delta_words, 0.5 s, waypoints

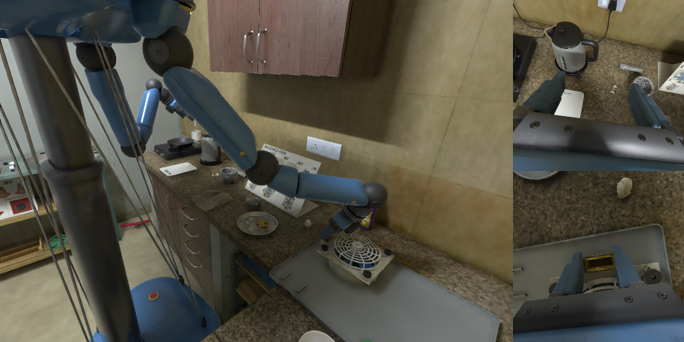R 261 505 675, -33 87 38, 76 0 65, 44. L -370 239 1317, 53 71 47, 67 0 -75, 94. Base. Camera 1326, 1 39 92, 100 -3 0

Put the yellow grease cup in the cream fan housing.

R right 0 open 15 L right 0 B500500500
